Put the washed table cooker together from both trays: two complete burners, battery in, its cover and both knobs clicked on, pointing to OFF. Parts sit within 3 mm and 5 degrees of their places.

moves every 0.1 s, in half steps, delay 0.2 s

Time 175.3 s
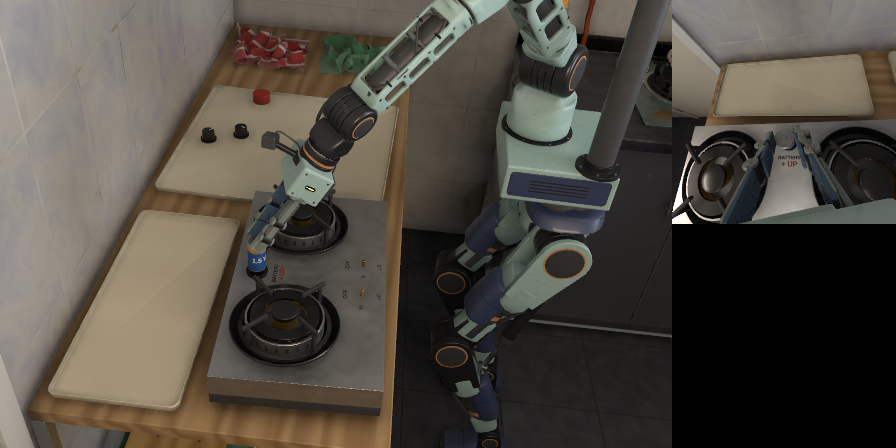C539 R477706497448585491483500599032e577594537

R500510500
R500510500
R500510500
R500510500
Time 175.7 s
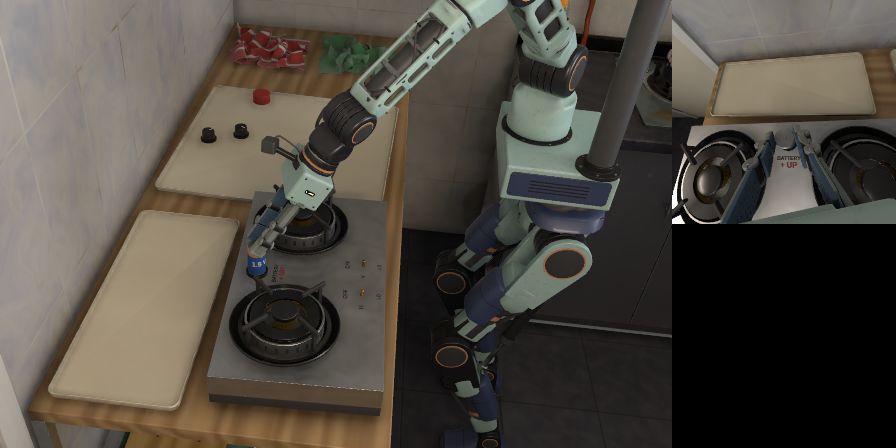C539 R477708497448585491483500599032e576595536

R500510500
R500510500
R500510500
R500508500
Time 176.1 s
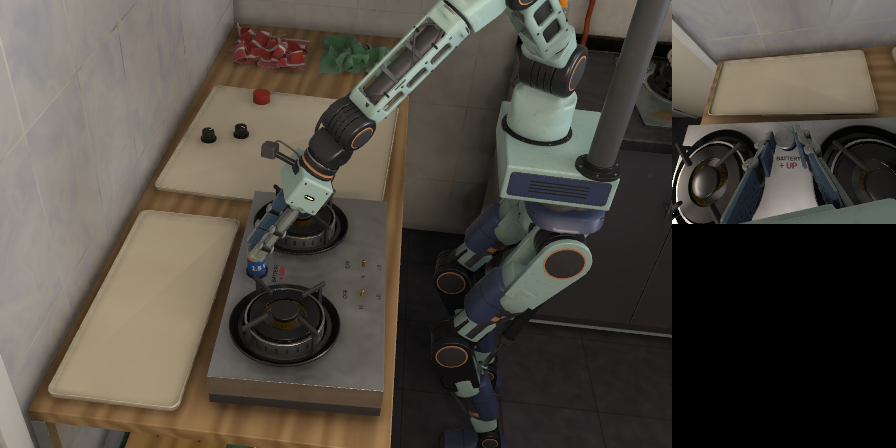C539 R477711497448585491483500599032e575597535

R500508500
R500510500
R500512500
R500510500
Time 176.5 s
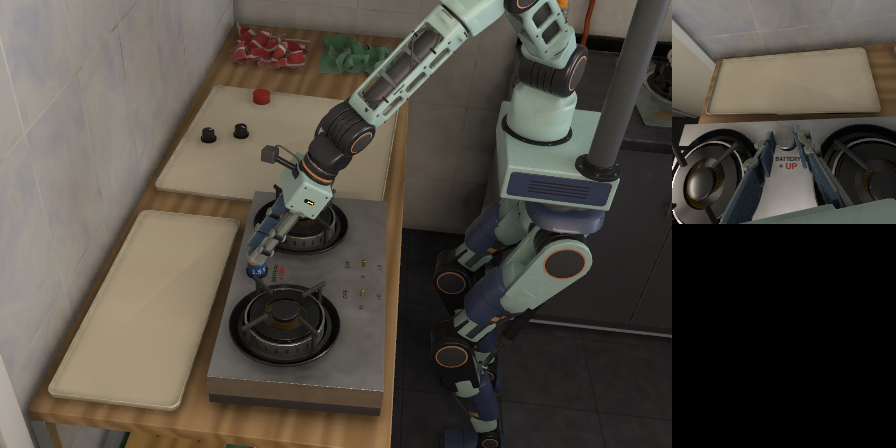C539 R477713497448585491483500599032e575598534

R500510500
R502510500
R502510500
R500508500
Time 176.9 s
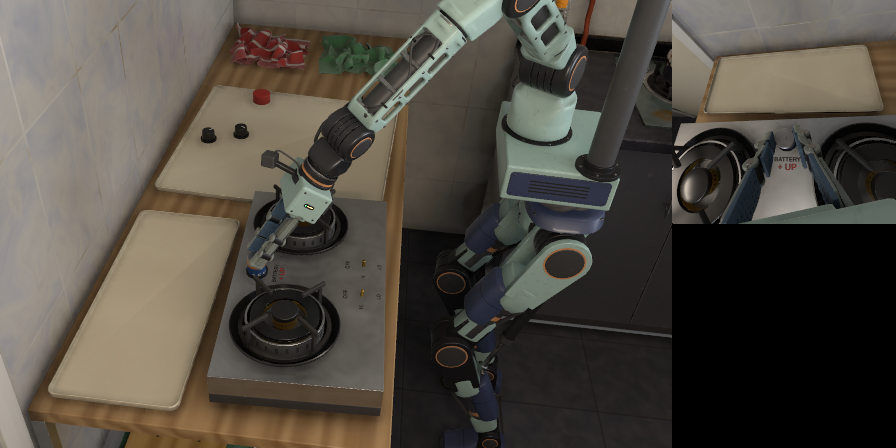C539 R477716497448585491483500599032e574599533

R500510500
R500510500
R500510500
R500510500
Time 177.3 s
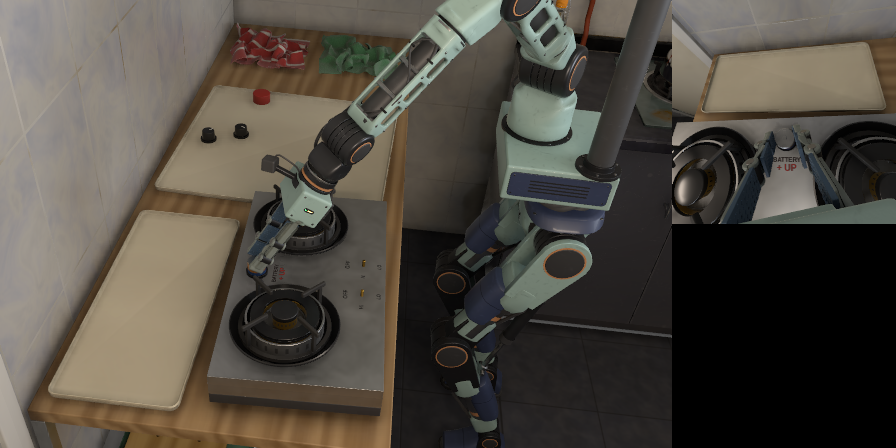C539 R477718497448585491483500599032e573600532

R500508500
hold
hold
R500500500500500500511
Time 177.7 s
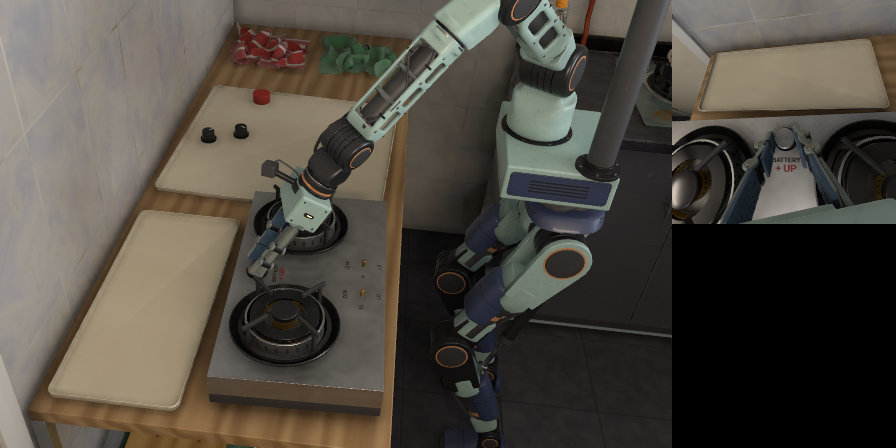C539 R477720497448585491483500599032e573601532

hold
hold
hold
R502496500
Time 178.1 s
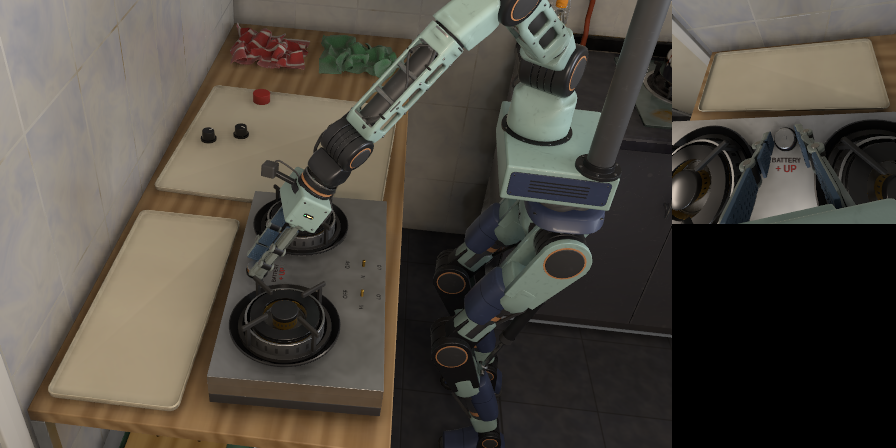C539 R477720497448585491483500599043e573601532

R502478500
R500456502
R500434512500502500500
R499424525500504500500
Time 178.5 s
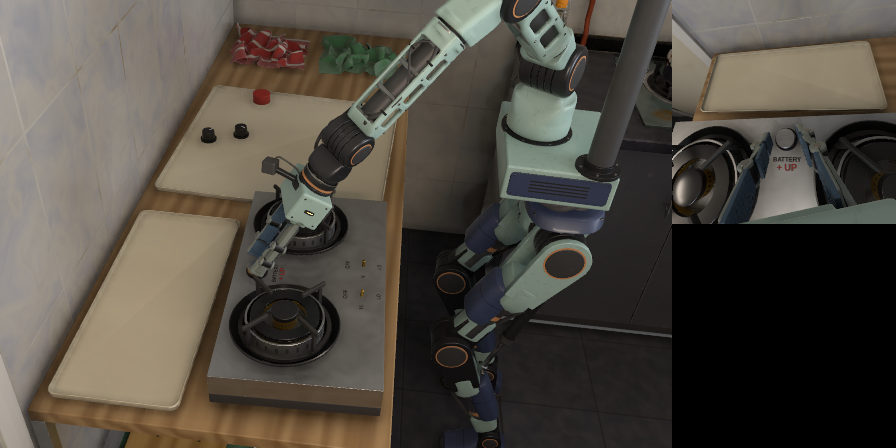C539 R477715497448585491483500599043e574598533

R495424548500508498500
R494432573502512498503
R491444600501516496500
R490460614499518496500
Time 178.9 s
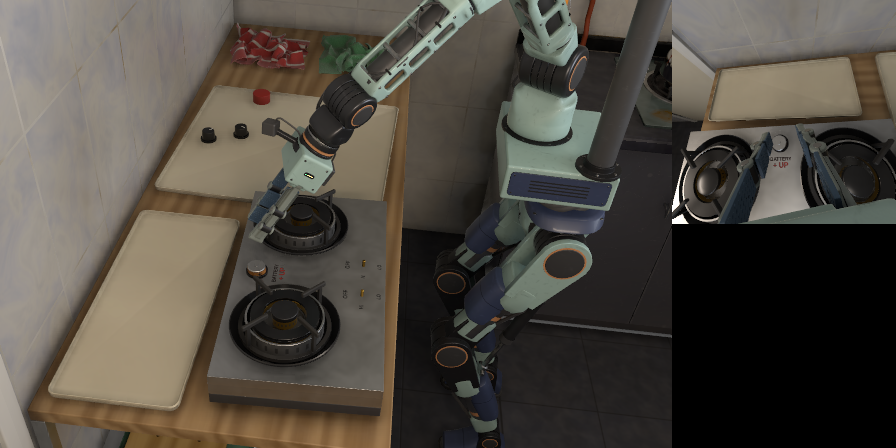C539 R476699507448585494489500599045e579589542

R488474625499520496500
R490486624501522496503
R490494624501524496500
R488498627501526496500
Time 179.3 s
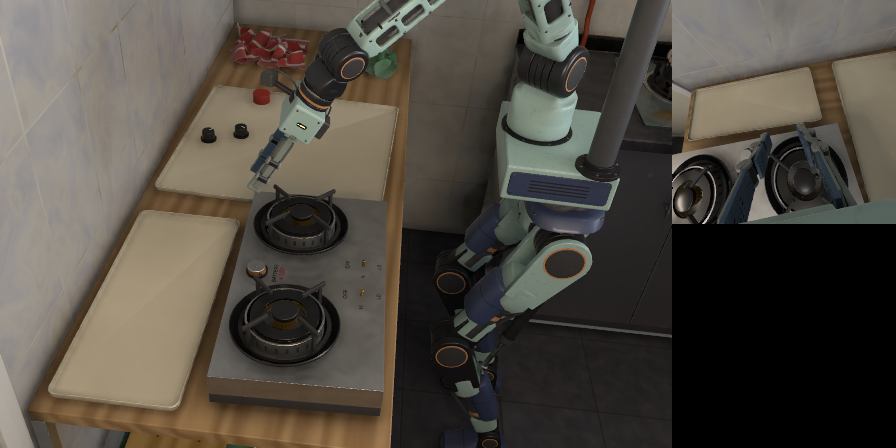C539 R474692533450587501503500600049e580583554

R486504629499526496500
R488508627499526494504
R488512627499528494500e475506519
R488514627499530494500e472512516
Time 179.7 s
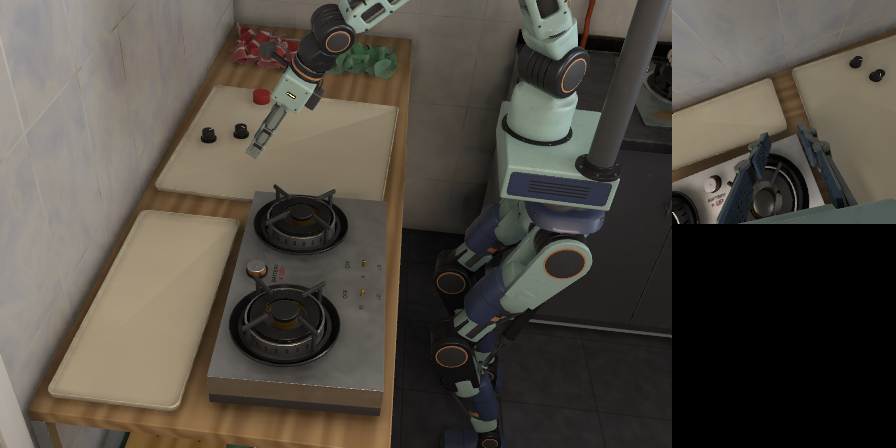C539 R472693561455589510522501597053e577581562

R489518620499530496500e468514523
R490520626499530496503
R490522626499530496500
R489522622499528494500
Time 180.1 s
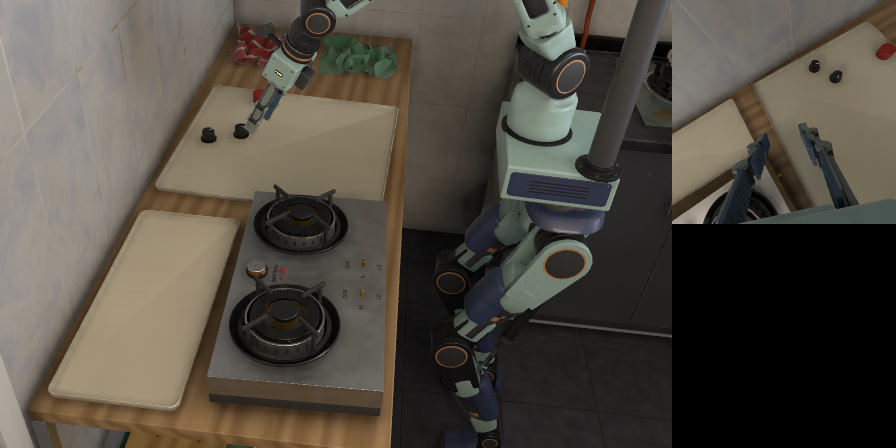C539 R469696589461590518544501590056e569584567

R489524622499528496500
R489528622497528496504
R489530622497528496500
R487530623498528498500
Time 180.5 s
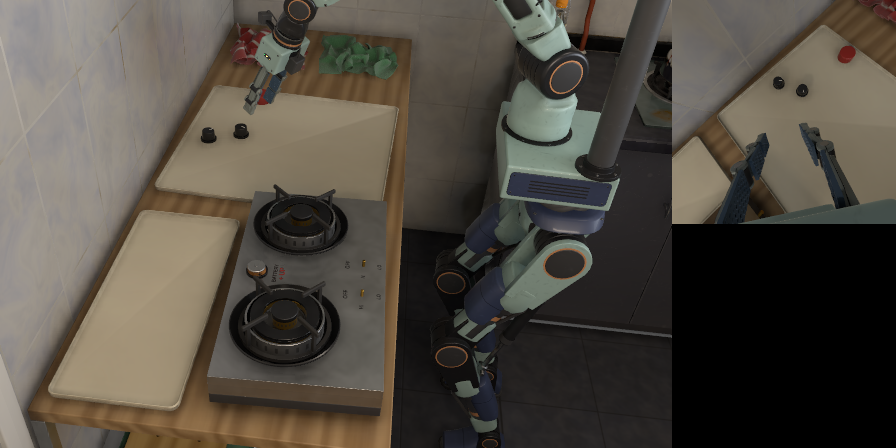C539 R467702616470592524562500578060e559590576

R489532622498526498500
R489534620498524498500
R489536620498522498500
R488538618498520498500
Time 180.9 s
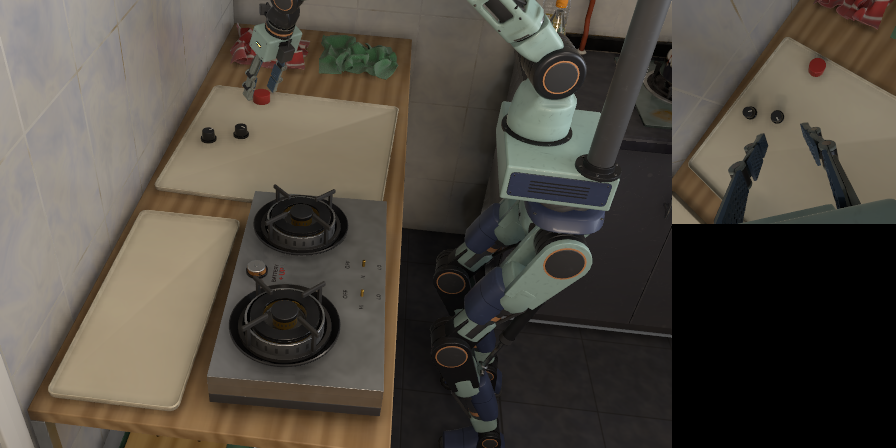C539 R465709644477593527577500564060e548600588

R490540616498520498500
R490544616500518498500
R490544606500514500500
R492542593500510502500
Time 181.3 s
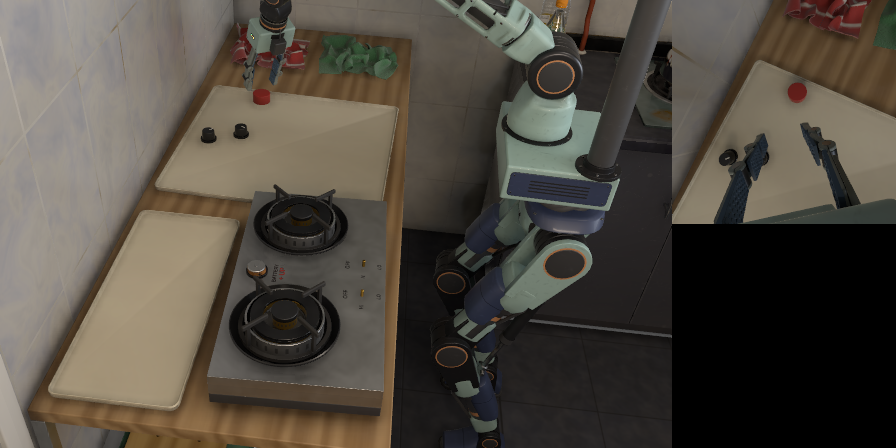C539 R462718669484595528586500552060e540616604

R492538575500506502500
R493536556
R494530534
R499522516
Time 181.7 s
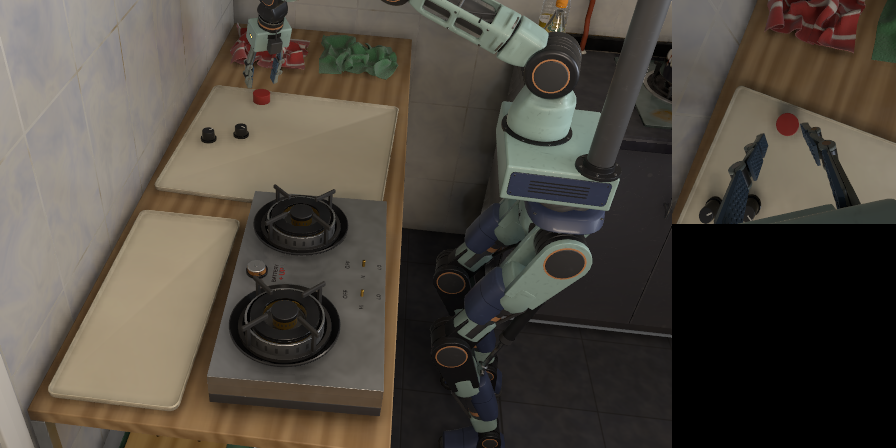C539 R461727686485595528588500547060e537630617

R499512506
hold
hold
hold
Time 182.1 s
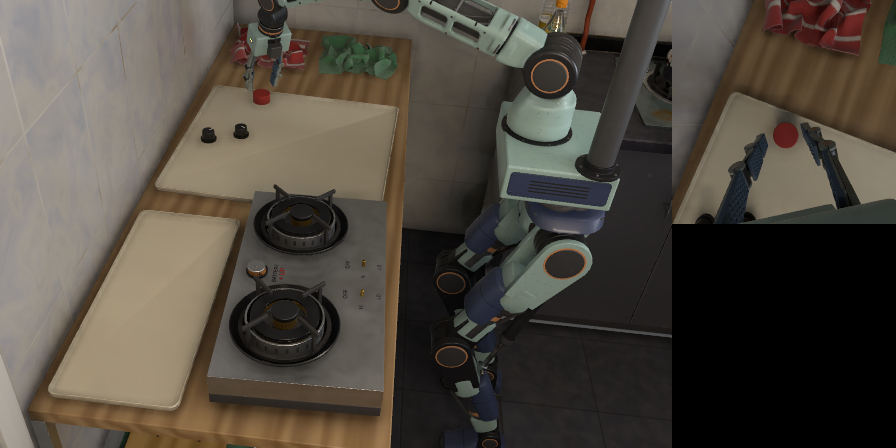C539 R461731689485595529588500547060e537633618

R500512502
R501526504
R500534502
R498532500
R498522500
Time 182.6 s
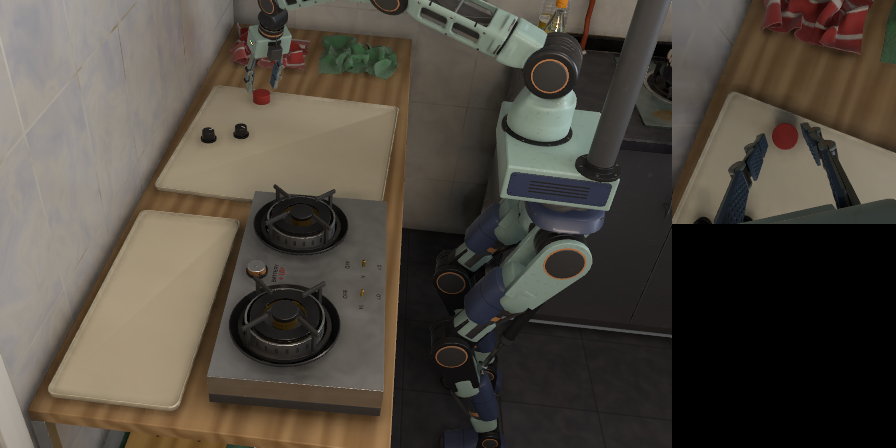C539 R461734689485595529588500547060e537636619

R500516500500500500476
R500508500
hold
hold
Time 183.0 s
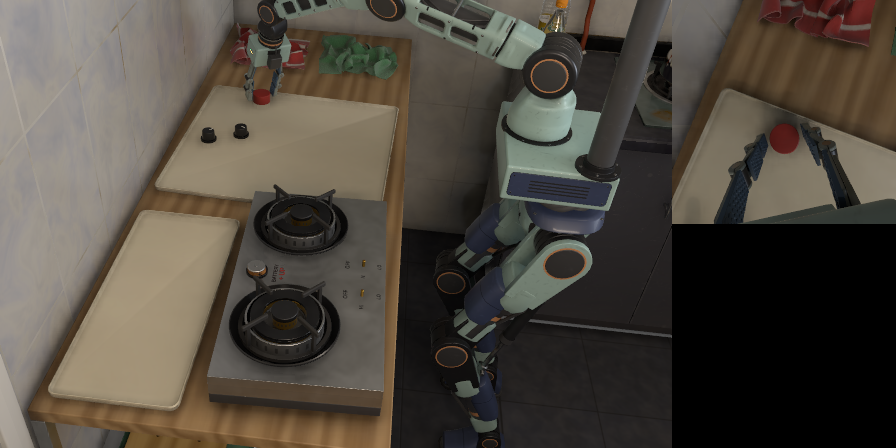C539 R461739689485595529588500547054e536639620

hold
hold
R500496500
R502480500
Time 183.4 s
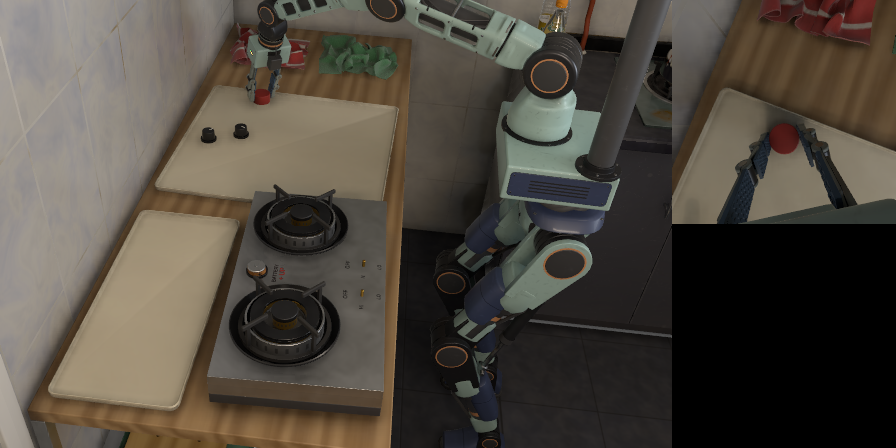C539 R461739689484595529588500547046e536639620

R502460500
R500446498
R501444494
R503446475500498500500
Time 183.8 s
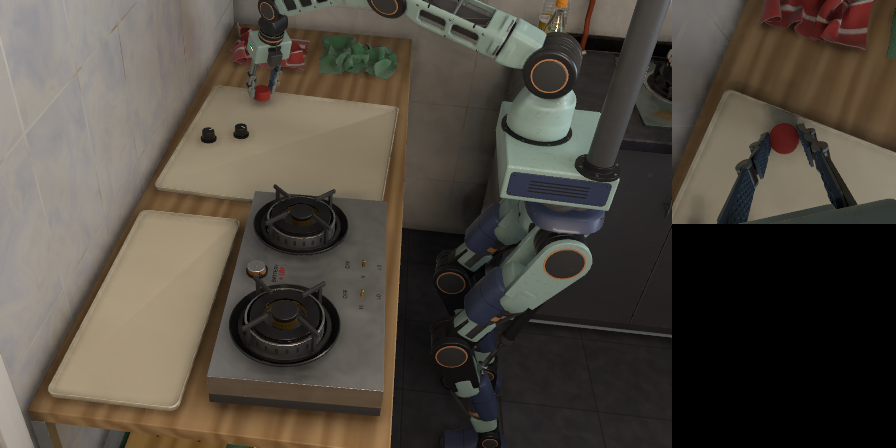C539 R461733689484594529588500547046e537634619

R505450454500496500500
R506450426502492500500
R510452406502488498500
R511456390502484500500
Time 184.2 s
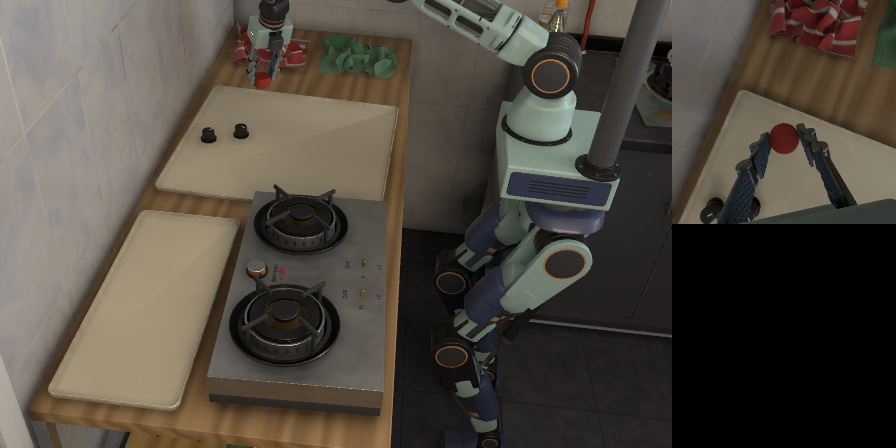C539 R461721682483594529587501549046e539620611

R512460382500482500500
R511466380500480500500
R510470384502478498500e532448433
R511472380502476500500e536450434
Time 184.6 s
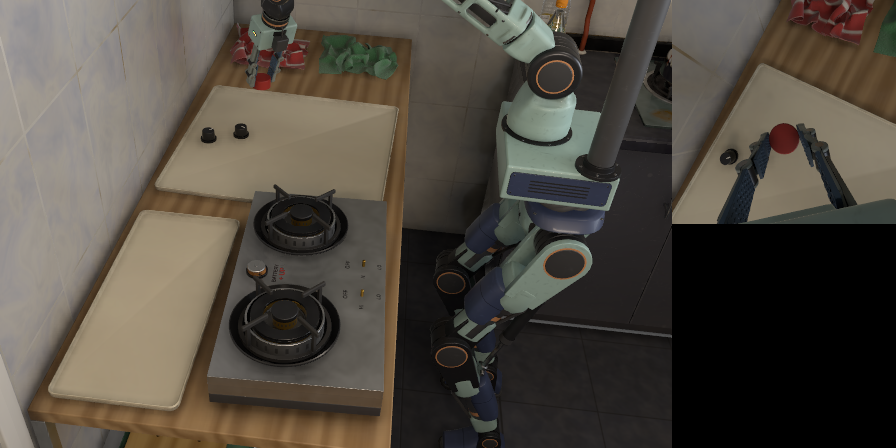C539 R464712658479594528580500560046e546604595

R511474378502476500500e540454441
R512476382500474500500e541460449
R511478378500472502500e544462453
R511480378502472502500
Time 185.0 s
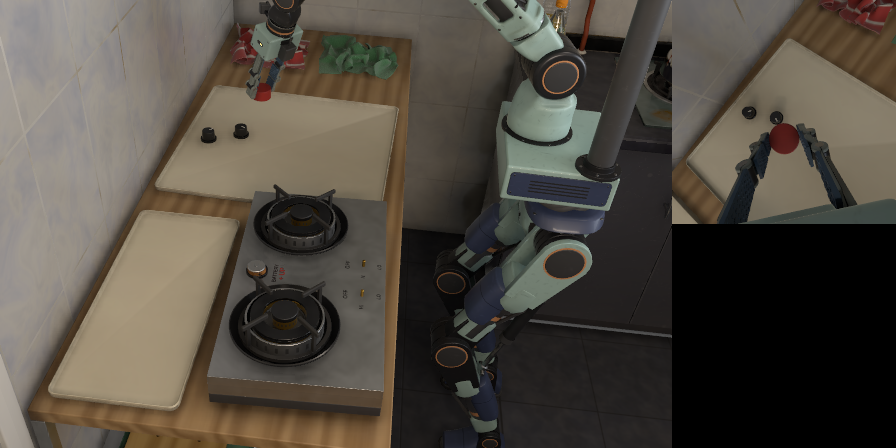C539 R466706631473593525568499574046e555593581

R511482378502472502500
R510482376502470502500
R511484380500470502500
R511486378500470502500
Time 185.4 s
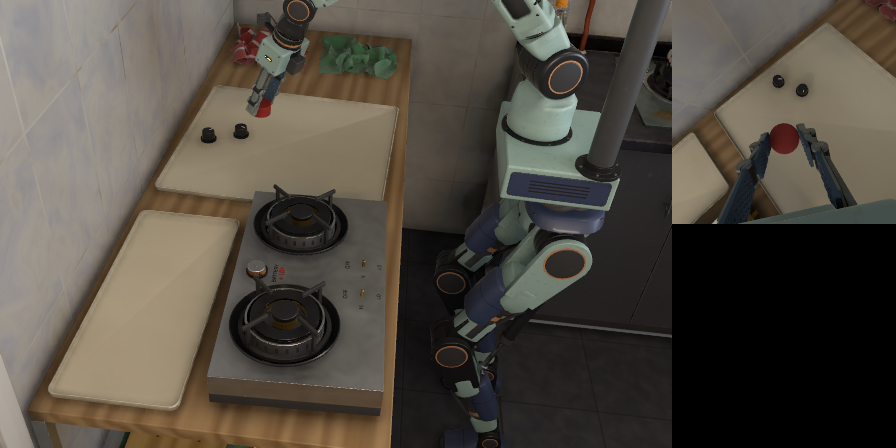C539 R468701604467592521550499586046e564587572

R511488378500470502500
R510490376500472502500
R511492378500472502500
R511492378500472502500
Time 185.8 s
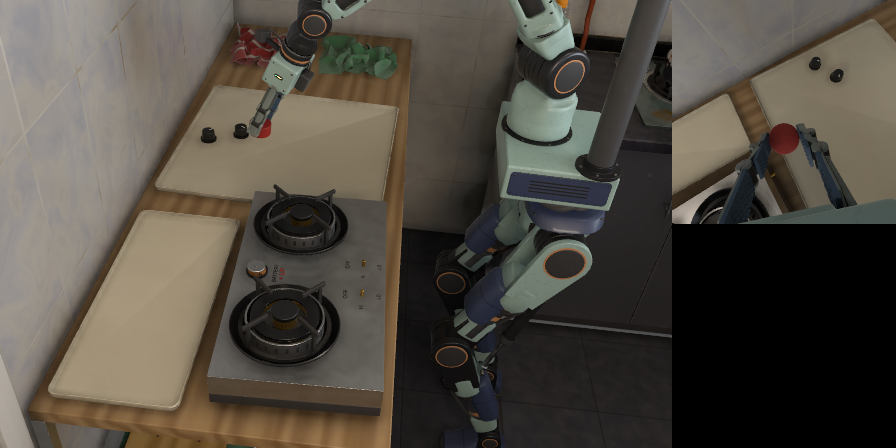C539 R471698577461591513529499596046e571584565

R510494376500472502500
R511496378500474502500
R512500373500476502500
R511504378499478504500
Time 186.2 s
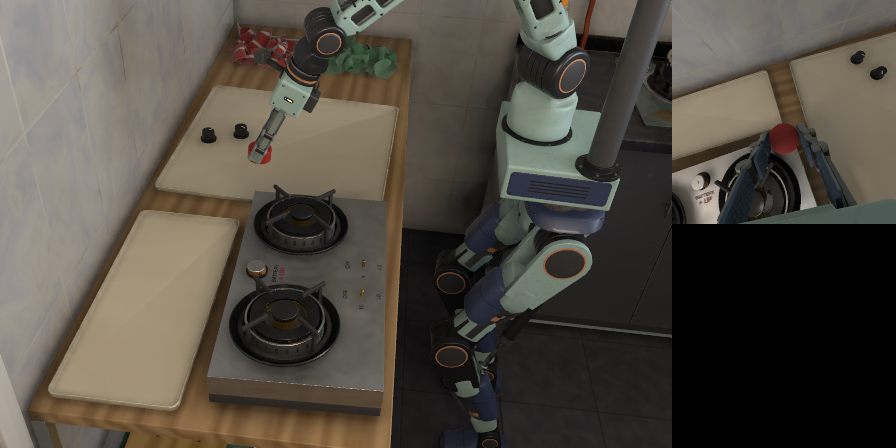C539 R473697550458590505509498600046e575584558

R509506378499478504500
R511512380498480502500
R512518382500484502500
R510526396500486502500
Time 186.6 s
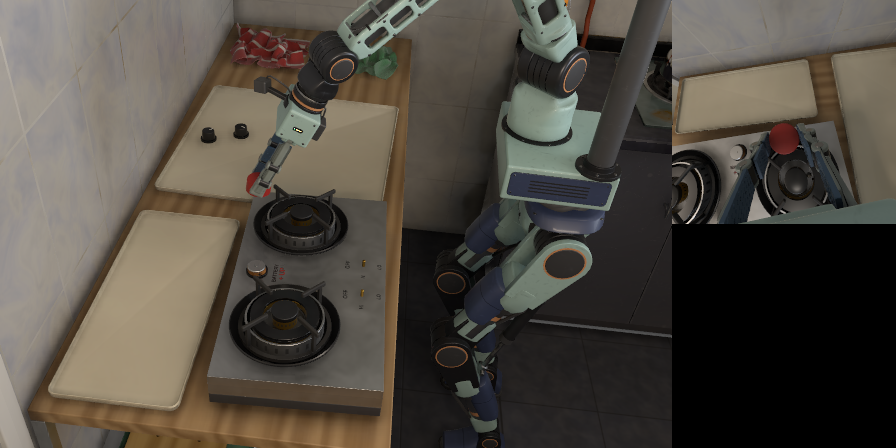C539 R475697523455589498492498600046e576587549

R507530411498490502500
R504534438498494500500
R504538458
R502534479
